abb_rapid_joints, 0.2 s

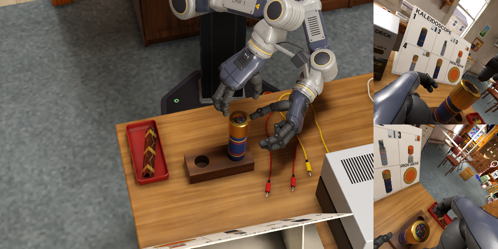R joints -26 57 -19 55 -24 -114 90, 571 -13 237, 1 -1 -100, 46 -89 2, 71, tips 15 2 124, 24 89 125, 6 88 125, -10 40 62, -22 39 55. L joints -8 12 11 70 71 -43 -7, 568 42 123, 16 -92 -37, -98 -17 0, 73, tips 15 -3 124, 23 -92 125, 6 -90 125, -10 -41 61, -22 -40 56. Torso joints 647. Base. Camera 1470 -127 1311, -62 -1 -79, 4 100 -4
T_ROB_R: MoveAbsJ [-26.0,56.8,-19.2,54.5,-23.6,-113.6,89.7], vmax, fine, tool0;
T_ROB_R: g_MoveTo 71.3;
T_ROB_R: Set_thumb [15.4,2.1,123.9];
T_ROB_R: Set_index [23.6,88.5,125.3];
T_ROB_R: Set_middle [6.0,88.2,125.1];
T_ROB_R: Set_ring [-10.0,40.1,61.8];
T_ROB_R: Set_little [-21.8,39.5,55.5];
T_ROB_L: MoveAbsJ [-7.7,11.7,10.8,70.5,71.2,-43.4,-7.0], vmax, fine, tool0;
T_ROB_L: g_MoveTo 73.2;
T_ROB_L: Set_thumb [14.8,-2.7,124.2];
T_ROB_L: Set_index [23.1,-91.6,124.9];
T_ROB_L: Set_middle [6.0,-90.1,124.8];
T_ROB_L: Set_ring [-10.3,-40.9,61.3];
T_ROB_L: Set_little [-21.9,-39.8,55.5];
Set_torso [646.9];
Set_base [0.0,0.0,0.0];

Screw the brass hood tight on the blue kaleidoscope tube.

T_ROB_R: MoveAbsJ [-31.5,56.0,-7.2,59.3,-35.5,-115.7,82.2], vmax, fine, tool0;
T_ROB_R: g_MoveTo 68.9;
T_ROB_R: Set_thumb [15.4,5.1,123.9];
T_ROB_R: Set_middle [5.9,88.5,125.1];
T_ROB_R: Set_ring [-10.0,41.1,64.8];
T_ROB_R: Set_little [-20.8,39.5,59.5];
T_ROB_L: MoveAbsJ [-5.0,11.3,11.9,73.8,69.2,-48.0,-4.9], vmax, fine, tool0;
T_ROB_L: g_MoveTo 69.4;
T_ROB_L: Set_thumb [15.5,-3.8,123.9];
T_ROB_L: Set_index [24.1,-88.6,125.1];
T_ROB_L: Set_middle [5.7,-89.2,125.4];
T_ROB_L: Set_ring [-10.3,-41.0,65.0];
T_ROB_L: Set_little [-20.9,-38.8,59.5];
Set_torso [645.5];
Set_base [0.1,-0.1,0.0];
